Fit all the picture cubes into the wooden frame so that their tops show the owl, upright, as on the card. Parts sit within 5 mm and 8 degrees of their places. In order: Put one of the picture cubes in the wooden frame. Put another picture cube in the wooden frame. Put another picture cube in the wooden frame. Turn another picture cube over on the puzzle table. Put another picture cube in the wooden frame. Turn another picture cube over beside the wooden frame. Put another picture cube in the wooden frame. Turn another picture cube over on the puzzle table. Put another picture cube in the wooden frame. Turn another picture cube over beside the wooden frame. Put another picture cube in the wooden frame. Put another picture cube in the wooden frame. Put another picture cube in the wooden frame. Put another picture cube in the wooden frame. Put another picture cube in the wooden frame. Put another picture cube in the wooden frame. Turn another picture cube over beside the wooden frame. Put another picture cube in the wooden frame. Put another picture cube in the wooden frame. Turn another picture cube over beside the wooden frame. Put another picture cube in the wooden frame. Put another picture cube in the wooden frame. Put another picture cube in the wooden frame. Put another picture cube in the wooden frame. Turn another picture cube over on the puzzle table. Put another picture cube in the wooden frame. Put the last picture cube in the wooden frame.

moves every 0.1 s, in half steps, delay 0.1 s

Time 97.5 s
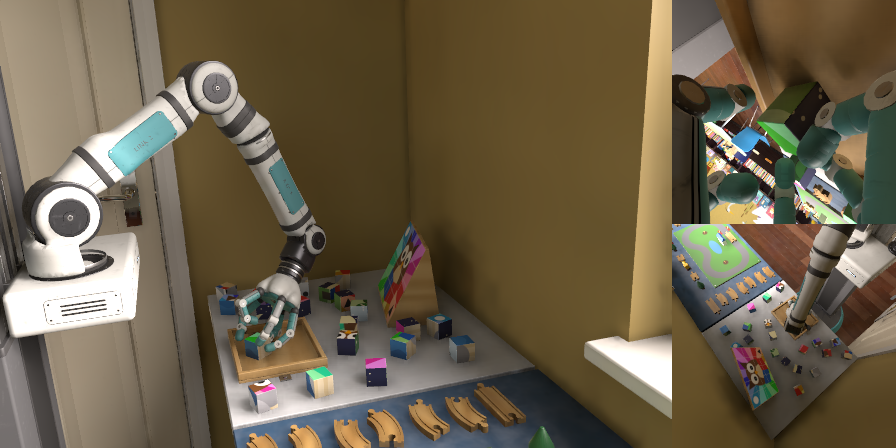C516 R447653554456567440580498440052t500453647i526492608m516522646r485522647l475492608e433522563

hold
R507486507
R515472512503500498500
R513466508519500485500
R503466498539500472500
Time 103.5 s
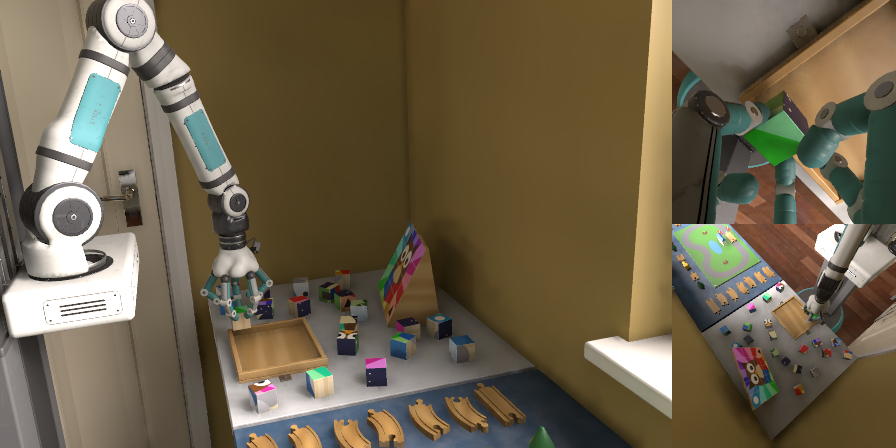C516 R436648575499600498525499403036t500468647i526492608m514519646r488519647l475492608e405493549

R493524500
R491514501
R493506500
R494504499
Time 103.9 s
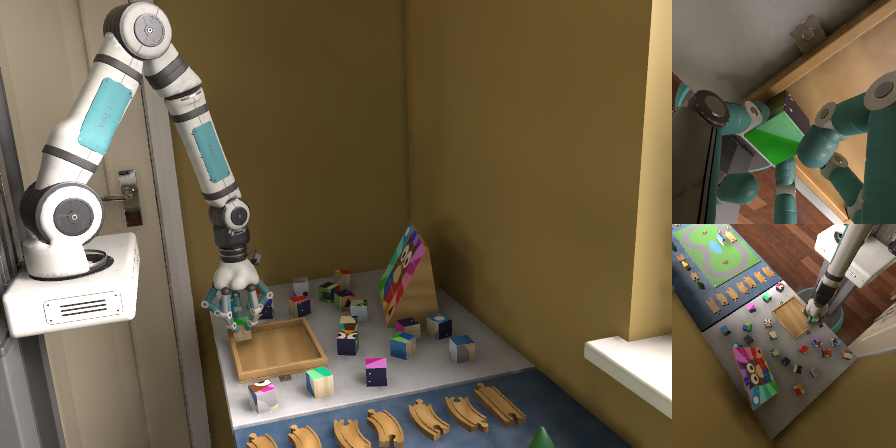C516 R435653576500600499525499403036t500468646i526492608m514519646r488519647l475492608e407495552

R494502499498500501500
hold
R495500496
hold
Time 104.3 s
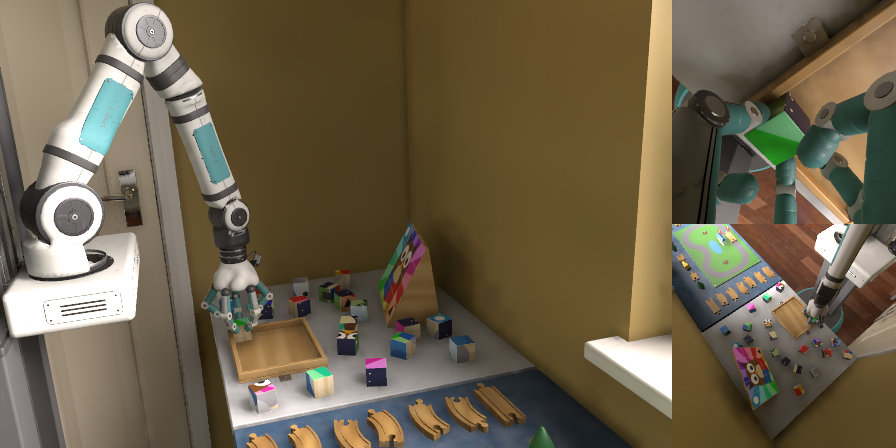C516 R435653576500600498525498403036t500468646i526492608m515519646r488519647l475492608e408495553

Rt500489500m498499500r498498499
Rt500486500m497499501r497497499
Rt500487499m496498501r496497499
Rt500489500r496498499
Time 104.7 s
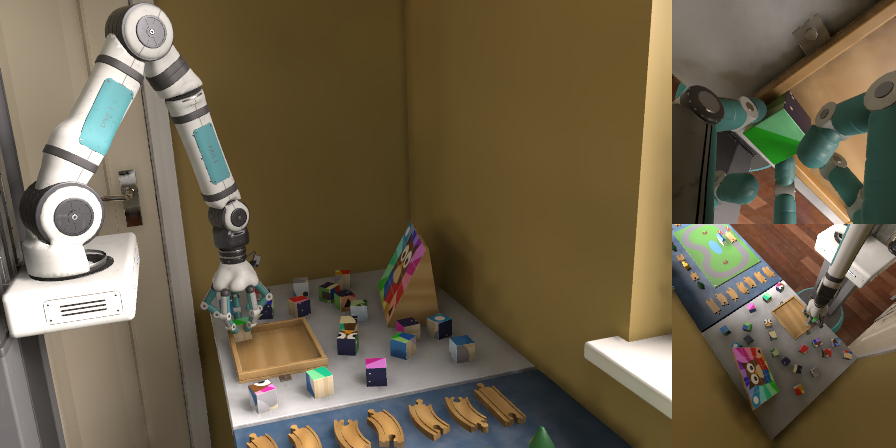C516 R435653576499600498525498403041t500458646i526492608m513518647r486517646l475492608e408496553

Rt500497500m500499500r498499500
Rt500501501m502500499r500499500
Rt500504501m505502499r503501501
Rm506503499r506501501
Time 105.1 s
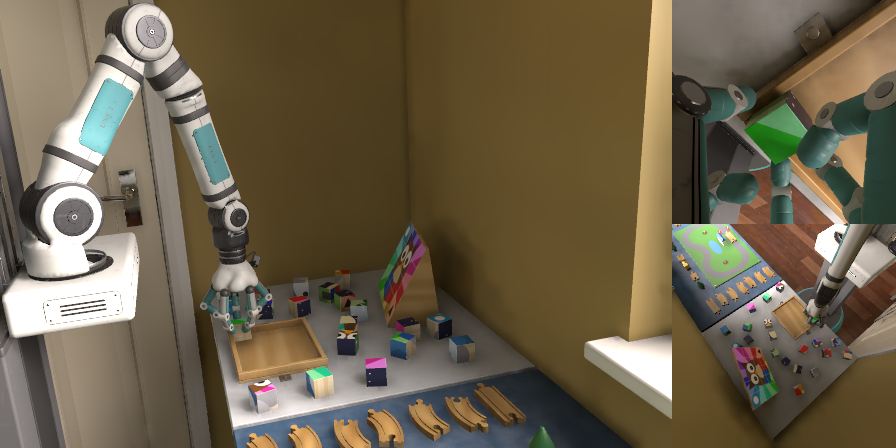C516 R435653576499600498525498403045t500454647i526492608m513518647r485518647l475492608e408496553

Rm502501500r508502501
Rm499500500r503500500
Rm497499500r499499499
Rr497499499
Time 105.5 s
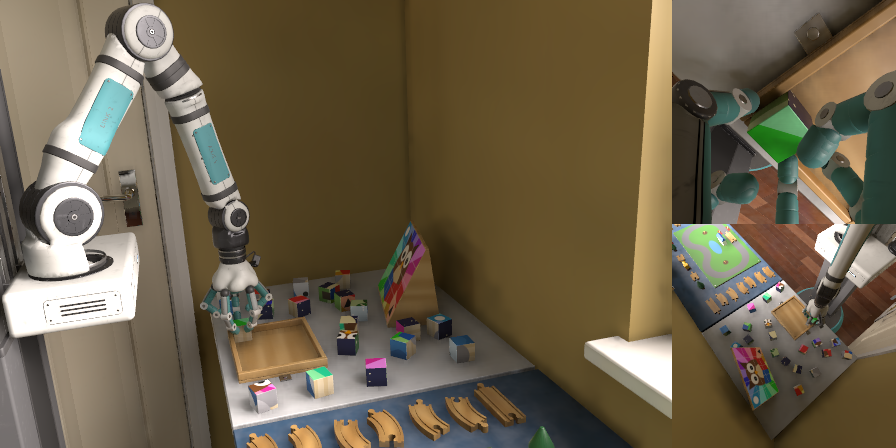C516 R435653576499600498525498403044t500456647i526492608m515519647r490519648l475492608e408496553

Rr495498499
Rr494498499
R499496498r494498499
R498482497r496498499
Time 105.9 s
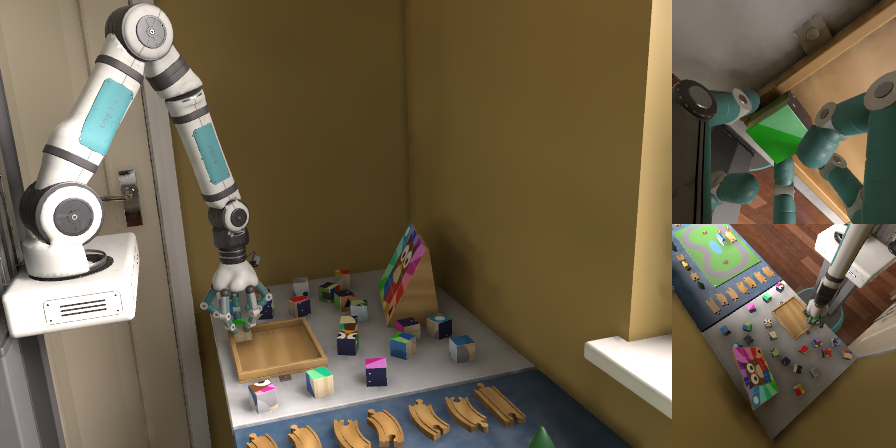C516 R435653576499600498525498403044t500456647i526492608m513519646r485518646l475492608e408495553

R502464492r500499500
R519448471500498500500r503501500
R537442447500496500500t500499500r504501501
R557456422500494500500t500498500
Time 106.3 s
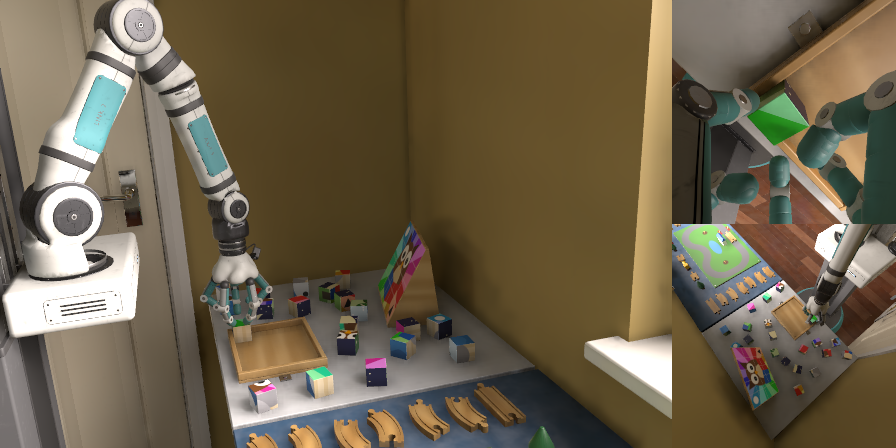C516 R437645572499600498526498403044t500456647i526492608m513518646r484517646l475492608e402490544

R568476407502492499500
R576490400500490500500r501500500
R576494397500490500500
R576498397499490498500t500499500
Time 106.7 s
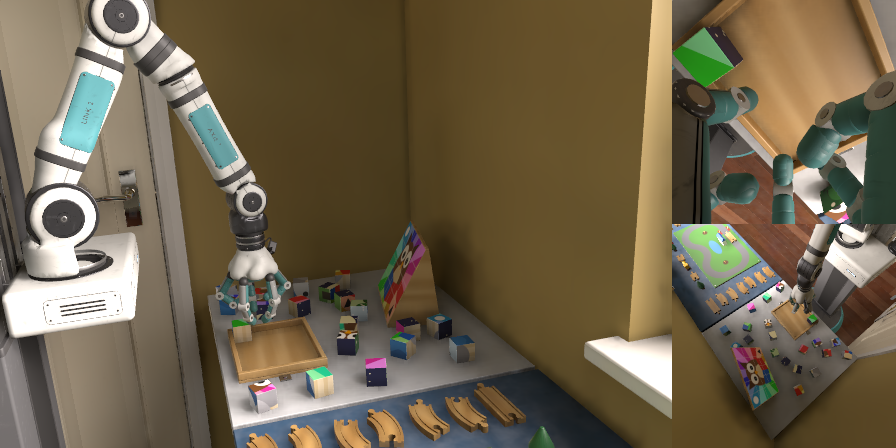C516 R452640553499600499532500405045t500454647i526492608m513518646r486518647l475492608e407490533

R575500399499490498500
R575504399499488498500
R575508399499488498500
R574512401500492500500
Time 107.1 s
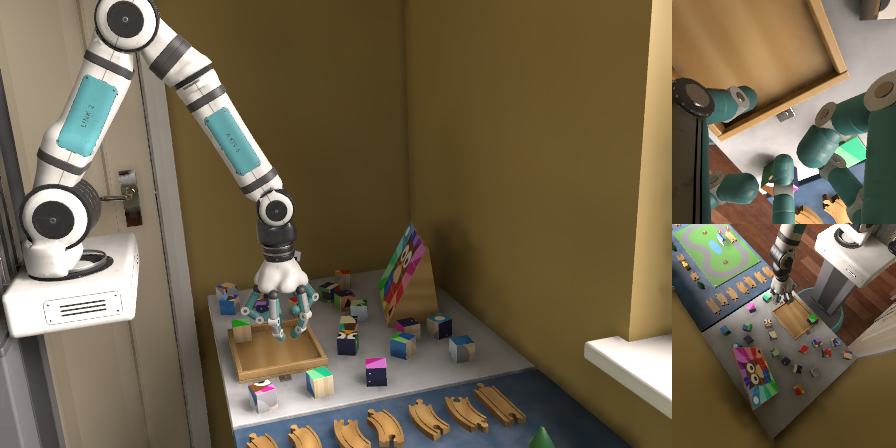C516 R468641532499600500539500408045t500453647i526492608m513518646r486518647l475492608e415493525

R568514410500494500500
R550514431499496498500
R529512457
R511508481
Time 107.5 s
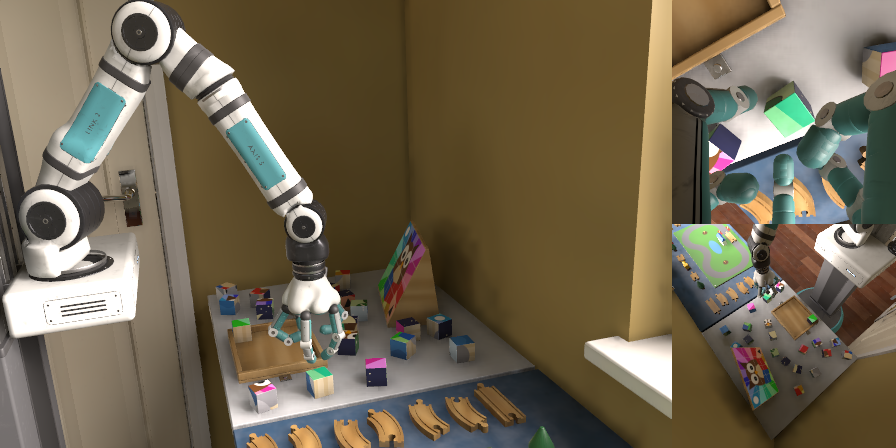C516 R481644516499600501543501410045t500453647i526492608m513518646r486518647l475492608e423498518

R504502495
hold
hold
hold
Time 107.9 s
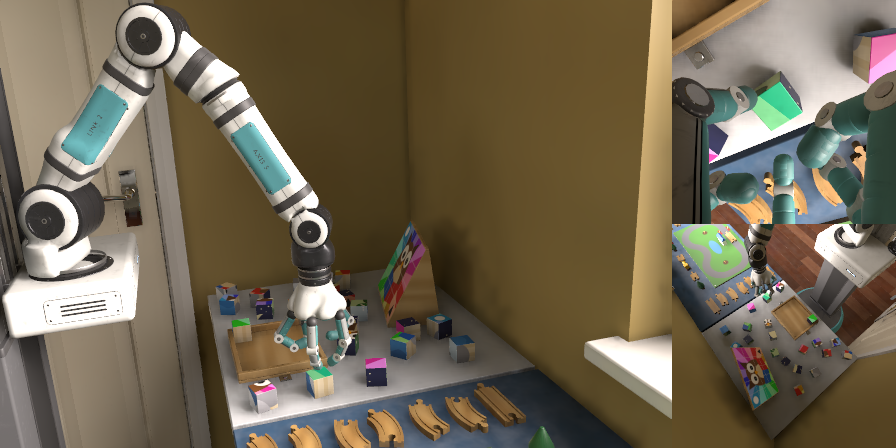C516 R483644515500600500543500410045t500453647i526492608m513518646r486518647l475492608e424498518

hold
hold
R498500501
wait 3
R500508500
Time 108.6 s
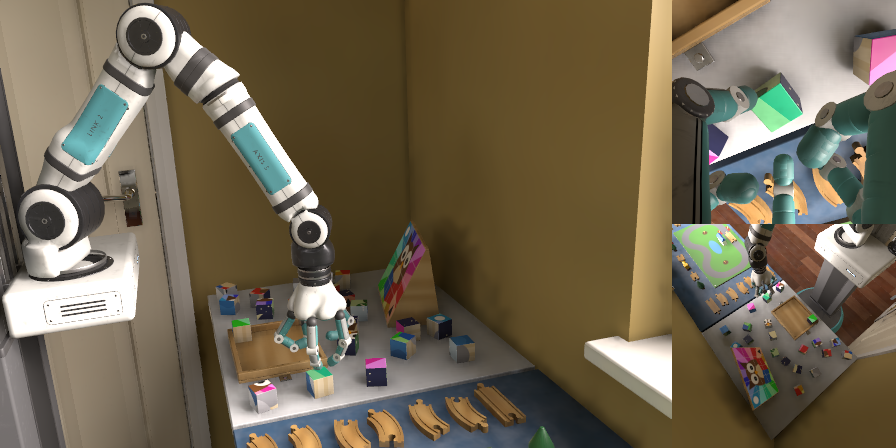C516 R483645515500600500543500410045t500453647i526492608m513518646r486518647l475492608e424499518

R498520501
R499532503
R499538503
R498534501
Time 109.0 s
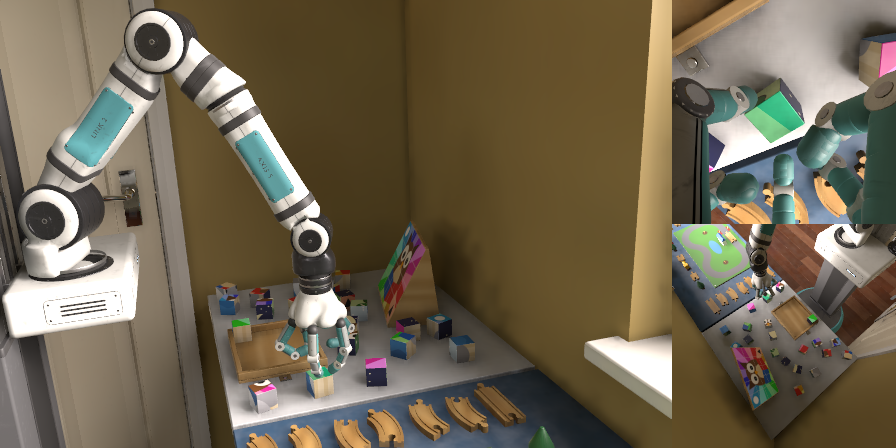C516 R483652515500600500543500410045t500453647i526492608m513518646r486518647l475492608e428502518

R498524501
R498512501
hold
hold
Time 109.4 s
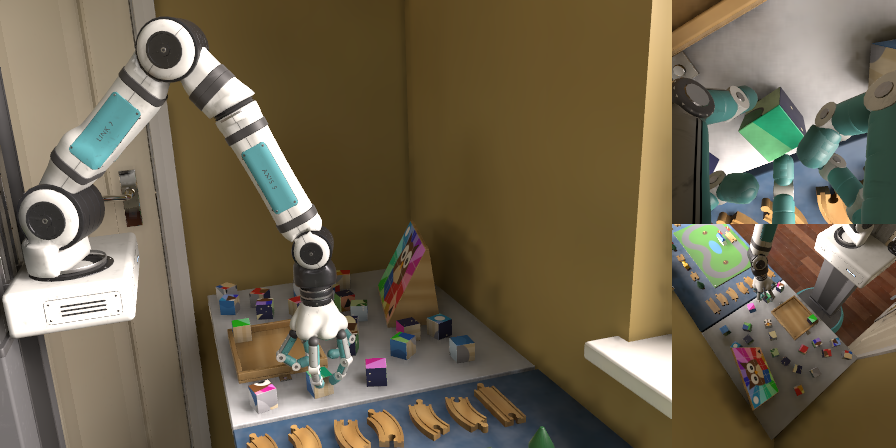C516 R483655516500600500543500410045t500453647i526492608m513518646r486518647l475492608e431504518

hold
Rt500514500
hold
Rt500514499
Rt500508499
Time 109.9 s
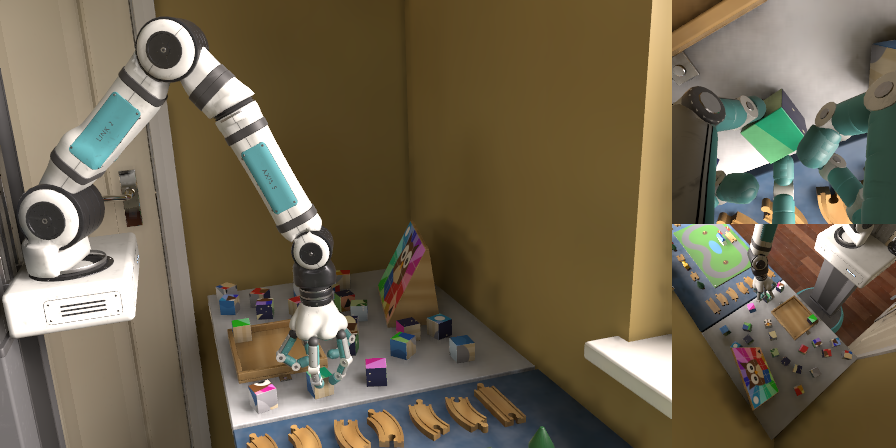C516 R483654516500600500543500410038t500465647i526492608m513519646r487518647l475492608e431504518

Rt500510498m500499500
Rt500512497m500497500r501499499
Rt500514496m500495500r501497499
Rt500514495m500493499r501495498
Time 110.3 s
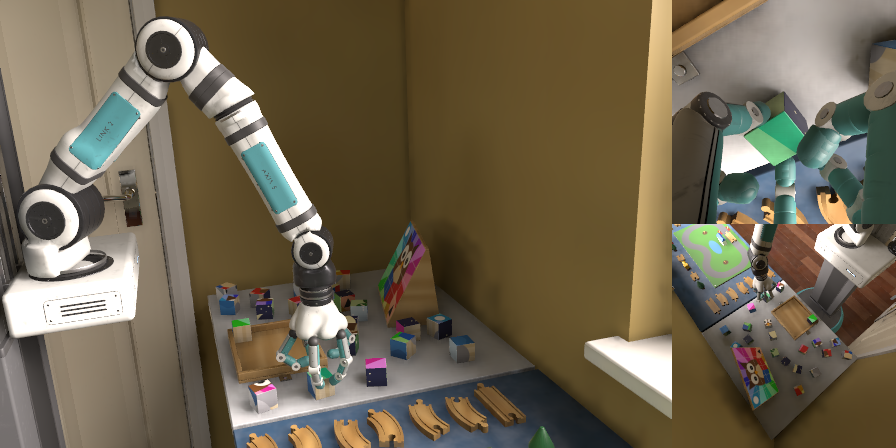C516 R483654516500600500543500410038t500470647i526492608m514521648r487521647l475492608e431504518

Rm499490497r501491497
R499500498t500512494m498487495r501488496
hold
hold
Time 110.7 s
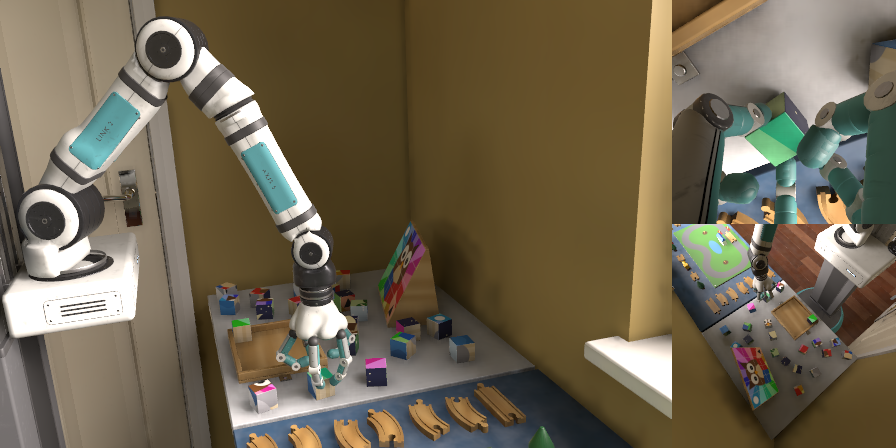C516 R483654516500600500543500410037t500469647i526492608m514520648r487520647l475492608e431504518

R499482498
R498460501
R496426508
R487406520
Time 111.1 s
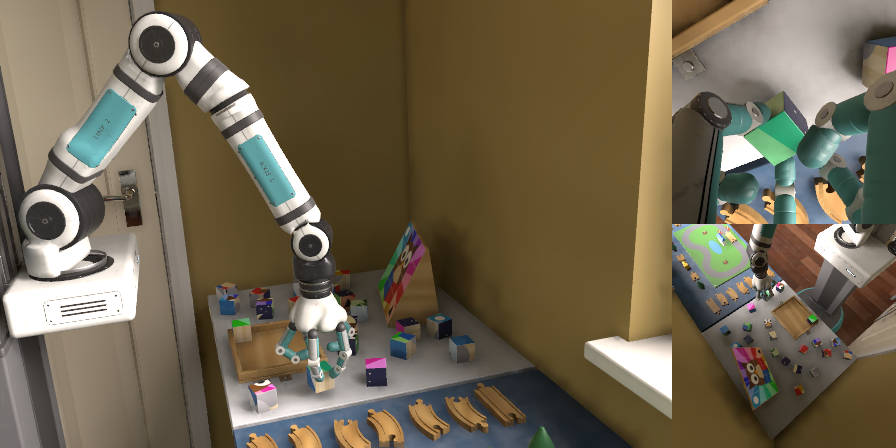C516 R482646516500600500543500410036t500469647i526492608m514520648r487520647l475492608e425499519

R467420552503504501500
R448452584507506503500
R439476604507508503500
R437486608509510503500
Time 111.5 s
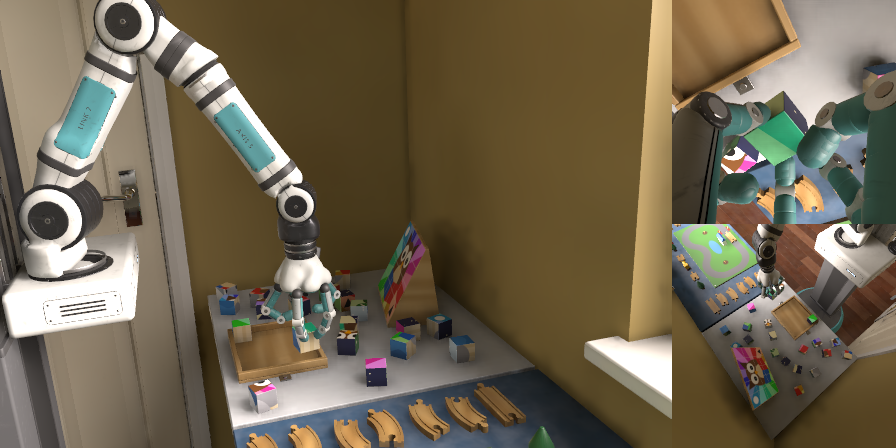C516 R473634532499600503539503408036t500469647i526492608m514520648r487520647l475492608e412491525

R434494608509510503500
R434498608509510503500
R435502609509510503500
R436506607509510503500
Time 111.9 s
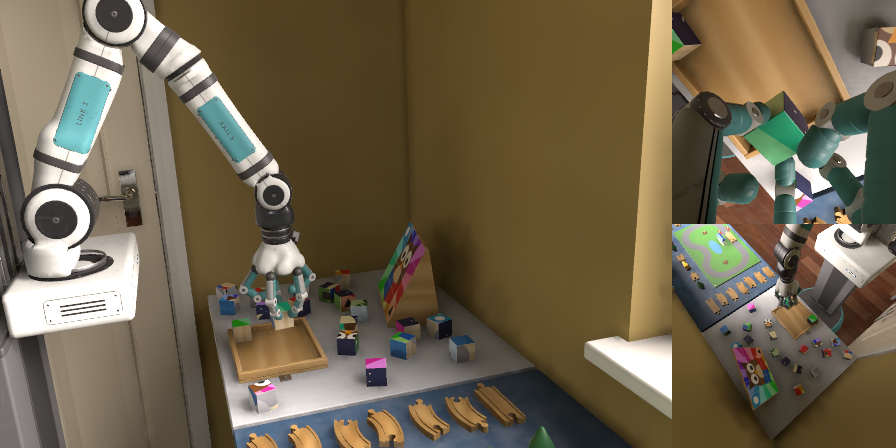C516 R459634555498600508532509406036t500469647i526492608m514520648r487520647l475492608e404488532

R438510603509508503500
R443514595508508502500
R457520569
R476522540504502502500
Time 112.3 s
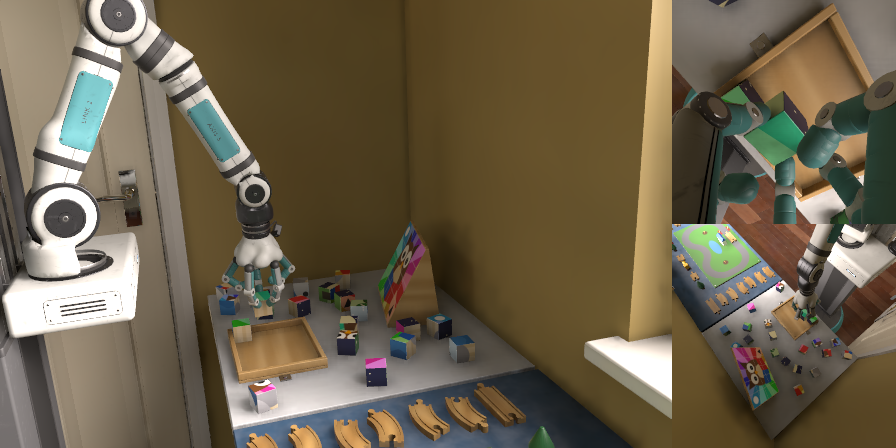C516 R447637575497599512527513405036t500469647i526492608m514520648r487520647l475492608e402489539

R491514515
hold
hold
hold
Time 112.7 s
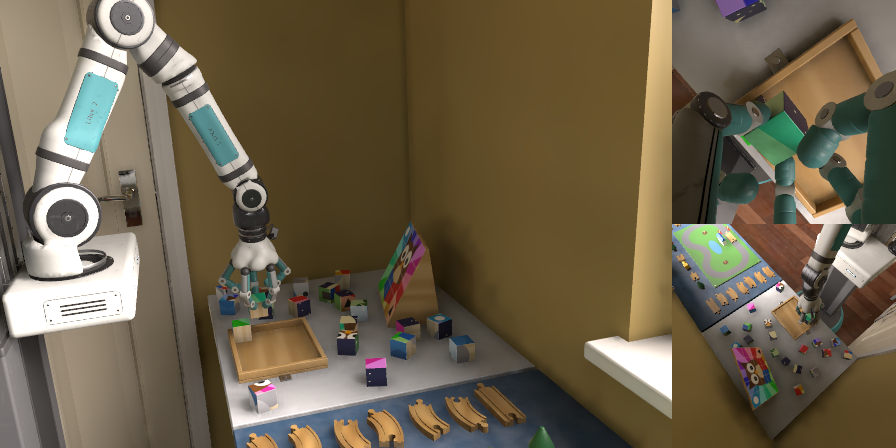C516 R446639577496599514527514405036t500469647i526492608m514520648r487520647l475492608e404490541

hold
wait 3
R502508499499500498500
R503522501496500498500
R503540501
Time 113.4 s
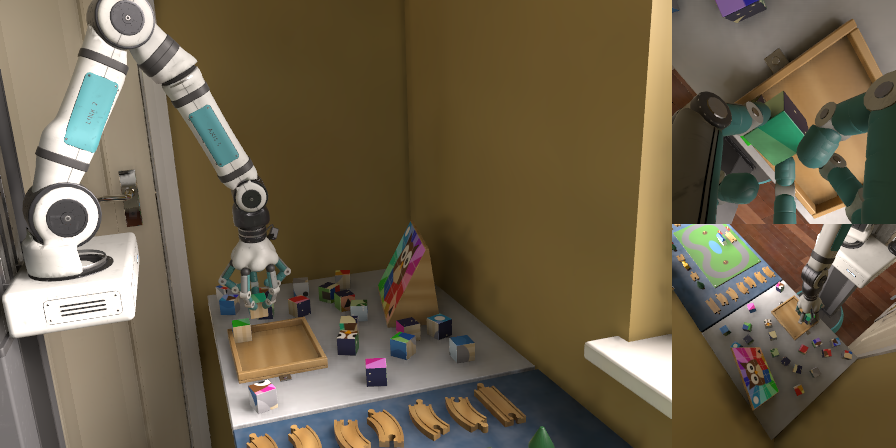C516 R447640577497599513527513405036t500469647i526492608m514520648r487520647l475492608e406491542

R502550499497502499500
R499546498
R494532499
R490518499
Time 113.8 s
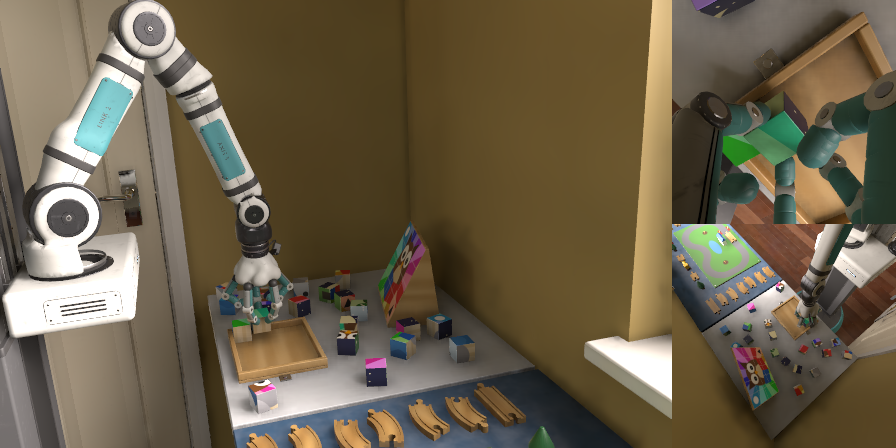C516 R447650577497599511526511404036t500469647i526492608m514520648r487520647l475492608e413496547

R487510499
R490506499
R492504498
hold
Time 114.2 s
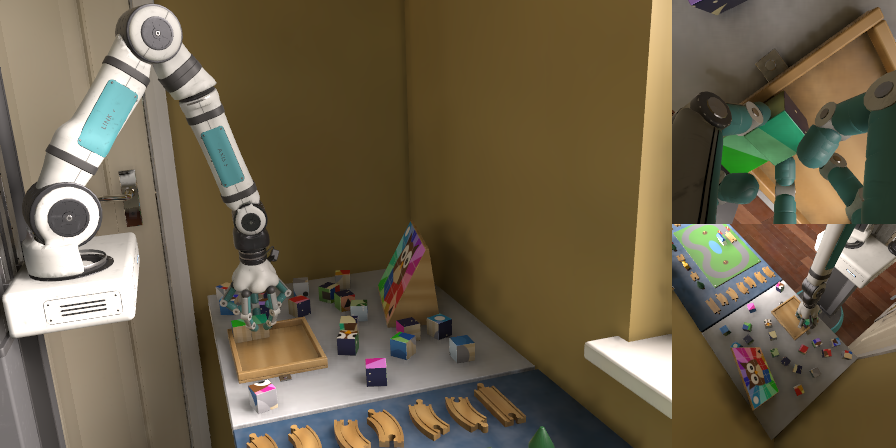C516 R446653578497599511526511404036t500469647i526492608m514519648r487520647l475492608e413497548

hold
hold
Rt500487500m498498498r499498499
Rt500489499r498497499
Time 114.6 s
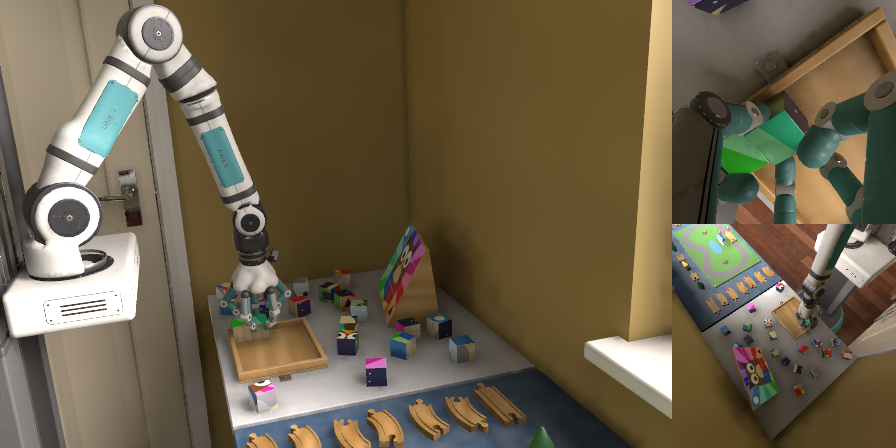C516 R445653578498599511526511404036t500468647i526492608m514519648r488519647l475492608e413497548

Rt500490498m497498497r498497499
Rt500487498m499500499r499499500
Rt500492500m500501501r501501500
Rt500497501m501501502
